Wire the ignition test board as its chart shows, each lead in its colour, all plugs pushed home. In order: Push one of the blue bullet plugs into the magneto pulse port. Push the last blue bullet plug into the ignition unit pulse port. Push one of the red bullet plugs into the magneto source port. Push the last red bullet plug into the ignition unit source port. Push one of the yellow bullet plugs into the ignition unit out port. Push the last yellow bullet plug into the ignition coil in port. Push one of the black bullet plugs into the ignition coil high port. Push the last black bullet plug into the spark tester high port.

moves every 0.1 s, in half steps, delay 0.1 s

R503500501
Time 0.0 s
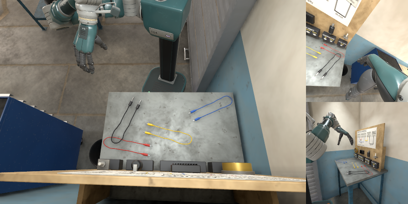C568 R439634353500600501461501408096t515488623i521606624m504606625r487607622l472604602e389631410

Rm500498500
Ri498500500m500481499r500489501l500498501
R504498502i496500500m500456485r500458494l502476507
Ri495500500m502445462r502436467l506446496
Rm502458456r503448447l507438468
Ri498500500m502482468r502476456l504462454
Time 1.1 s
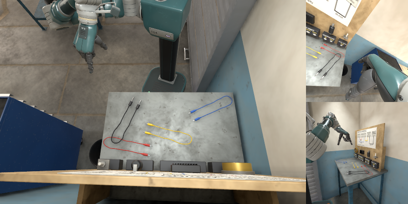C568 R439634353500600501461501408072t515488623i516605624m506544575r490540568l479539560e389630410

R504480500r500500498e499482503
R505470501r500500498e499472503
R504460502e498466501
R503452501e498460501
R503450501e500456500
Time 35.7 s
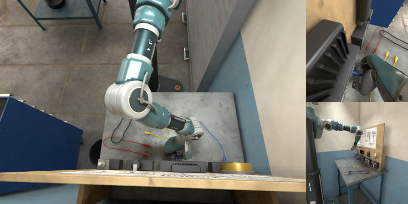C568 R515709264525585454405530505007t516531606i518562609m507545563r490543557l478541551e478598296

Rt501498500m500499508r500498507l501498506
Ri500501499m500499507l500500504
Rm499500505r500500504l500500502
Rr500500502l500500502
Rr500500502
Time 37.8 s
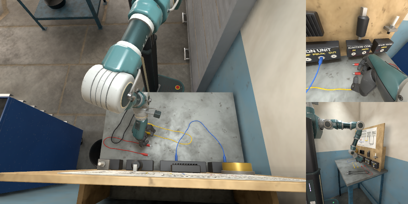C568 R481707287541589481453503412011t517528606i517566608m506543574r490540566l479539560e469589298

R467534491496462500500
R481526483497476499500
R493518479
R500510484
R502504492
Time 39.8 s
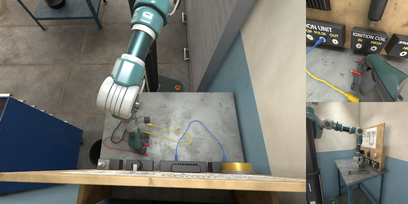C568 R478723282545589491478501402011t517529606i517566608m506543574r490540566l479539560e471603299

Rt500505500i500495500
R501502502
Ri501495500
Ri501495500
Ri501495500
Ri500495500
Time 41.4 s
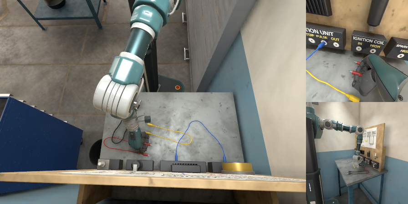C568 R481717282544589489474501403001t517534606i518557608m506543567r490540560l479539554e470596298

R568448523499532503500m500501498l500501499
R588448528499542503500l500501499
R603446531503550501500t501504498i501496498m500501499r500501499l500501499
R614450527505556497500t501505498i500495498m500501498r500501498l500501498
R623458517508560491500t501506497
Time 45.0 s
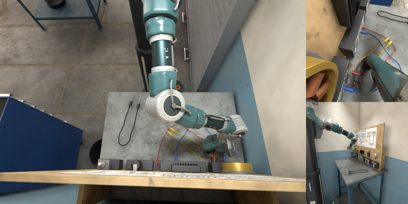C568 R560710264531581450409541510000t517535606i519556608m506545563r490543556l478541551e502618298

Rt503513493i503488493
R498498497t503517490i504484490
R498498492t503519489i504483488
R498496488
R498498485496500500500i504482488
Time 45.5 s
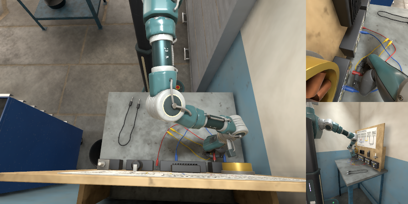C568 R560710264531581450409541510000t517535606i518556608m506545563r490543556l478541551e502618298

R496498481493502500500
R497498479493502500500
R499496478494500501500
R498496485
hold
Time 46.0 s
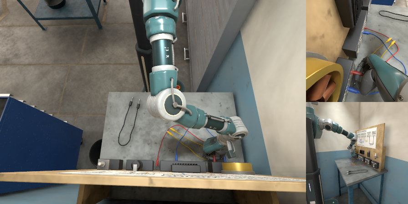C568 R560710261531579447409541508000t516536606i518556609m506545563r490543556l478541551e503619298

hold
R499496494502500499500
R498496501504500500500
R499498505504500500500
R500498507504500500500
hold
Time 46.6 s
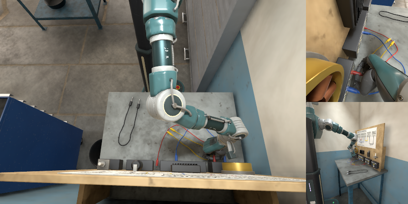C568 R560710262531580449409541510000t516536606i519556609m506545563r490543556l478541551e502618298

Rt505517491i504483489m500500499l500501500
Rt504512494i503487492r500501499l500501499
Rt503509495i502490494
Rt503508496i502492495
Rt501503499i501497499r500499500l500500501
R499498503t499500500i500501500
Rt499499500
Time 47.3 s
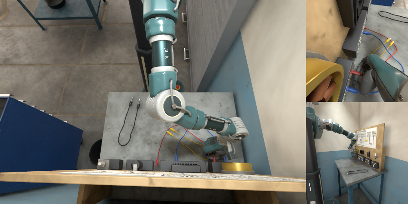C568 R560710262531581450409541510000t518535607i519557609m506545562r490543555l478542550e502618298

Rt499498500i499502500
Rt500497501
Rt500494500i499507499m500500502r500500502l500499501
Rt500493501i499509499m500499506r500498506l500499503
Rt500497500i499507499r500499505l501498505
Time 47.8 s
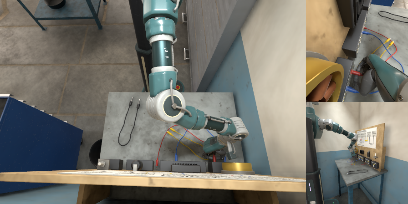C568 R560710262531581450409541510008t517530607i518562608m506545563r490542556l477542552e502618298

Rt501500500i500502500m500500506r500497504l501499503
Rt501501499m500500506r500499505l501498504
Ri500499500m500500505
Rm500500504l501499503
Rm500500502r500500502
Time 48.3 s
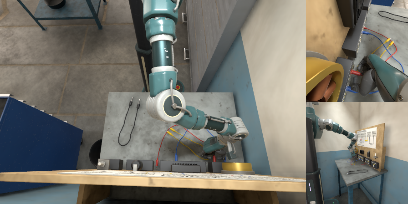C568 R560710262531581450409541510011t518528606i517566608m506544573r490540565l478539558e502618298

R498496504r500500501l500500502
R495490512l500500501
R492484523
R481476532499500503500
R470472536500500504500
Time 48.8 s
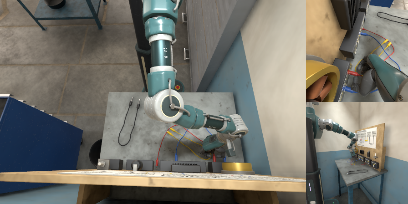C568 R558707266530581450409540510011t518528606i517566608m506544574r490540566l479539559e499616297

R446476531500500509500
R422484521501502513500
R402492514501500518500
R390496510501498522500
R383498509501498525500
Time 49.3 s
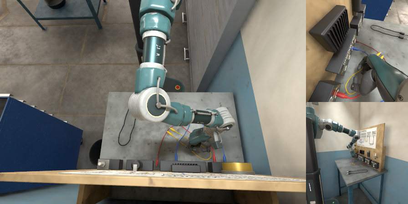C568 R535703271519585450404528510011t518528606i517566608m506544574r490540566l479539559e488608296

R383500509502498524500
R384500506502496524500
R384502506502496524500
R385510504502498524500
R393522499503498521500
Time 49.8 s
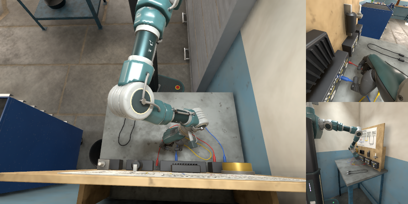C568 R503705273501588452400505507011t518528606i517566608m506544574r490540566l479539559e478600296

R427548489501498513500
R465570479501500506500
R489568481
R498552485
R500534491
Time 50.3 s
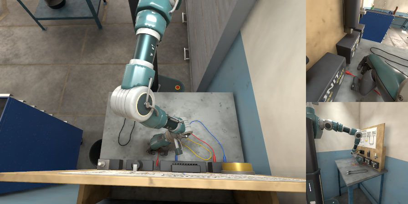C568 R492720268496589454400499506011t518528606i517566608m506544574r490540566l479539559e481609297

R500522496
R499510498
hold
R499500503
hold
Rt500502500i500497500
R501500502t500502499i501497499
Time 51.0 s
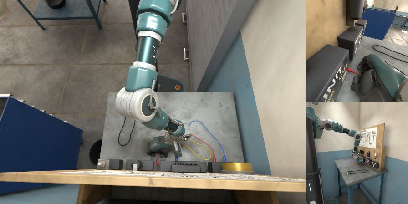C568 R492723267496588454400499506011t518528606i517566608m506544574r490540566l479539559e482612298

R501502502t500502500i500498500
Rt500504500i501495500
hold
Ri501495500
R500500504t499502500i500495500
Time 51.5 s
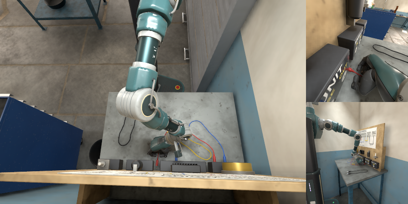C568 R493723267496588454400499506004t518533606i518560608m506544574r490540566l479539559e482612298

R496500514i500495500
R492500526500502500500t499502500i500495500
R486500540t500503500i501495500
R483500551498504501500t500503500
R482500557498504501500t500503500i501495499
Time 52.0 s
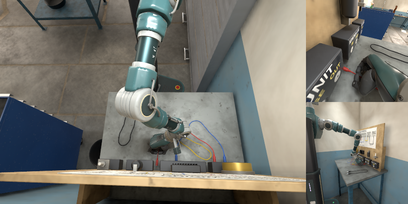C568 R491723273495588454400499508000t518536606i519553608m506544574r490540566l479539559e481611298

R483500556500504500500t500503501i501495499
R483500551t499504501i500496499
R485500546500504500500
R489500536t500502498i500497497
R492502526t500503497i501495496m500500499r500501499l500500499
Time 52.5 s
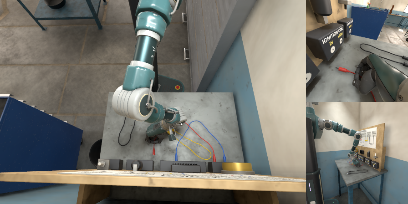C568 R487723286494588453401499511000t518538607i519551609m506544574r490540566l479539559e479611299

R495500515t500500498i500500497
R499496505t500495500i499509500m499500500r499500500l501500500
R500492500t500491501i499514500m500500501r500500501l500500501
R500488500t500491501i498513501
R502484499
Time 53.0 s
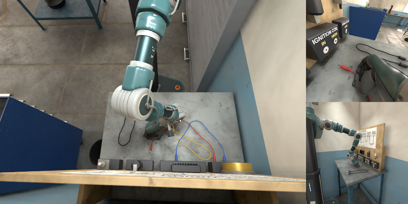C568 R486722288493588454401499511005t518532607i518561608m506544574r490540566l479539559e479610298

R503484498
R503484494
R503486489
R504488486
R504490486
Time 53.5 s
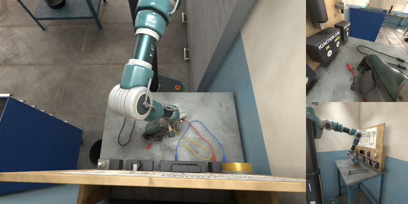C568 R486718286494588454401499512011t518528607i517565608m506544574r490540566l478539560e478607298

hold
hold
R499498503
hold
R498498501500502500500
R498500501500508500500
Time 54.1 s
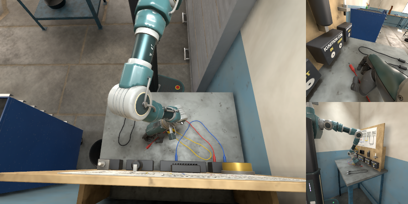C568 R487717284493588454401499512011t518528607i517565608m506544574r490540566l478539560e478607297

R497500499500514500500
R494502497500522500500
R493502495500530500500
R493502495499534498500
R493502495499534498500
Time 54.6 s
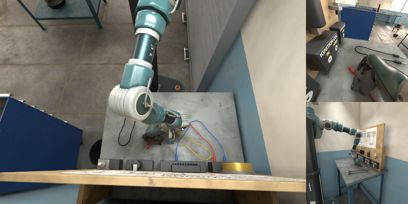C568 R485718283483588456406499534011t518528607i517565608m506544574r490540566l478539560e479607297

R493502495500534500500
R493502495502532499500
R492502493502532499500
R491502492500532500500
R492502493500530500500e511506499
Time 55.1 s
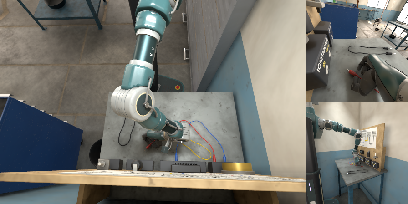C568 R482719281470588463421499561011t518528607i517565608m506544574r490540566l478539560e480609298

R493506495500526500500
R494512497500518500500
R493518500
R495516499500502500500
R496512500
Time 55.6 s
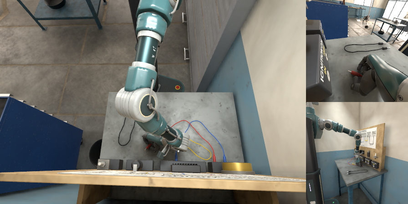C568 R480723279465588468430499571011t518528607i517565608m506544574r490540566l478539560e482612298

hold
hold
Rt499503500i500497500
Rt500505500i501495500
R499502503
Ri501495500
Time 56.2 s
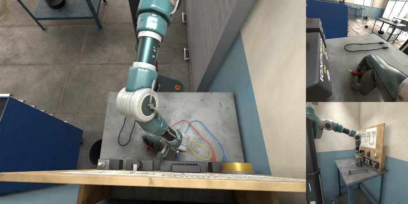C568 R480723279465588468430499571006t518531606i518562608m506544574r490540566l478539560e482612298

R499500503t499502500i500495500
Ri500495500
Rt499502500i500498500
Rt500500499i501498499m500500499
Rt500504497i501496497m500500497r500500497l501501498
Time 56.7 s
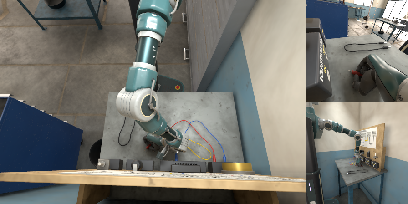C568 R480723279465588468430499571002t518534606i518557608m506544574r490540566l478539560e482612298

R499496503t500506496i501494496
R499486505500494500500t500504498i500496498m500500497l501501497
R500474507500486500500t500502500i500497500m500500497r500500497
R505462513499478498500m500500497l500500498
R514452517498470497500m500500497r500500497l500500498
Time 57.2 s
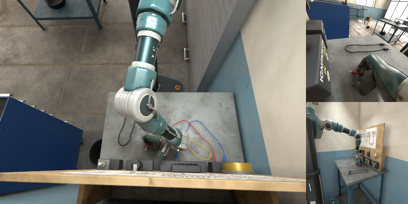C568 R480720280468588466425499566001t518534606i518557608m507544570r490540562l479540557e480607297

R528448521496460493500i501497498m500500497r500500497l500500498
R545448523495454491500
R568450526495450487500t500504499i501495498m500500498r499501498l500501498
R589454523496448484500
R604468512496458481500
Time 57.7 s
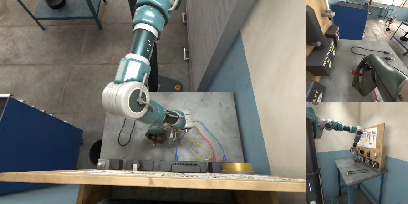C568 R494706285493589455405508531001t518534606i519556608m507544566r490541559l479541554e476598296

R613486500496472481500t501505498m500501499r500501499l500500499
R618498493497482483500t501504498
R615506487497486483500
R603514478498490485500
R586520474499494489500
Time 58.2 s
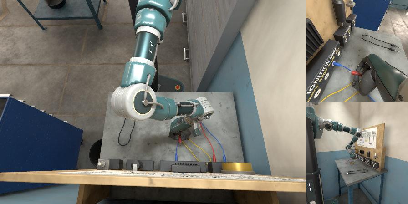C568 R526705283518587454403525509001t518534606i519556608m507545565r490542557l478541552e484607296

R564518475498496492500
R540516477499496494500t501505498i501495497
R519514480t501504498i501496497m500500499r500501499
R503512485r500501500
R498506492i500496498
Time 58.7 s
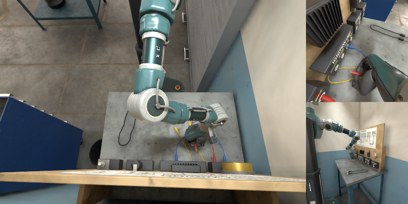C568 R539710276524586454405530506001t518534606i519556608m507545564r490542557l478541552e490613297

Rm500499501r500500501
hold
hold
R499498494t500506498i501494497
R499498487t501507497i502493496m500501499r500500499
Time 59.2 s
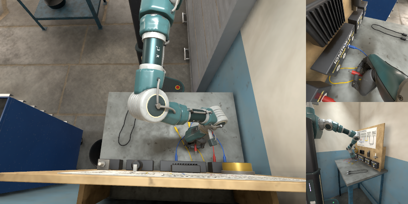C568 R539710275524585454405530506001t518534606i519556608m507544565r490542558l478541552e490613297

R500498479t501508497l500501499
R500498477502498499500i501492496m500501498r500501498
R501496478
R500496484
R499498489
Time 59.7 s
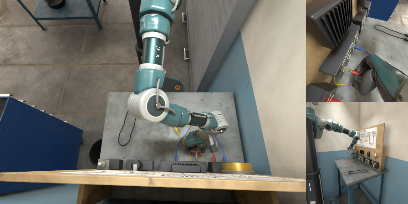C568 R539710269524586455405530505001t518535607i519556608m507545563r490543556l478542551e490612297

R498498492
R498498492
R499498494
R499498494
R499498494
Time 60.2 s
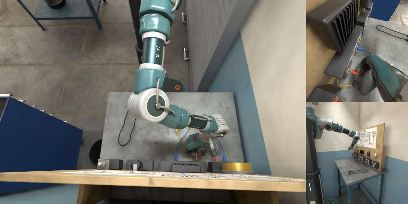C568 R539710266524586455405530505001t518535607i519556608m507545563r490543556l478542551e490612297

hold
Rt501508496i502492495
R499498498t501510495i502490494
Rt502512494i503489493
R499498498t502515492i503486491
R499498494t503518490i504484489
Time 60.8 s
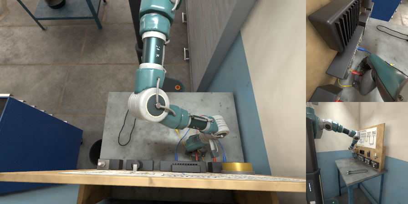C568 R539710266525586455405530505000t518535606i518556608m507545563r490543556l478542551e490612297

R499498489t503519489i504483488
R499498487496500500500i504482488
R497498483
R497496479494500501500
R498496476491500500500
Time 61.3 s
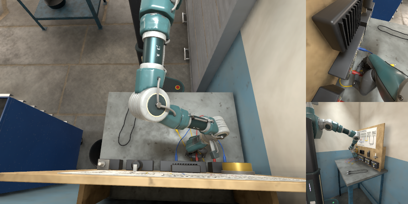C568 R539710264525585454405530504000t517536606i518556609m507545563r490543556l478542551e490613297

R498498480
hold
hold
R499498494502500499500
R499496503504500500500
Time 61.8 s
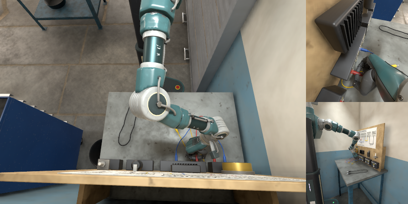C568 R539710263525584451405530503000t516536606i518556609m507545563r490543556l478542551e490613297

R500498507505502501500
R500498507504500500500
R500498507
Rt504516491i504483488
Rt503512494i503487492m500500499r499500499l500500499
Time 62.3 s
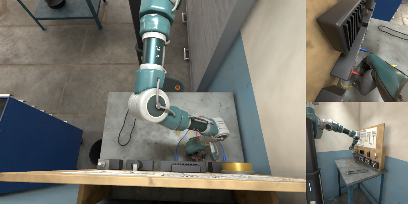C568 R539710263525586454405530505000t518536606i519556609m507545563r490543556l478542551e490612296

R499498505t503508496i502491494
hold
Rt501506497i501493496
Rt500502499i500497499
Rt499500500i500501500
Rt500499500
Rt500498500i500502500
Rt500497501i500502500
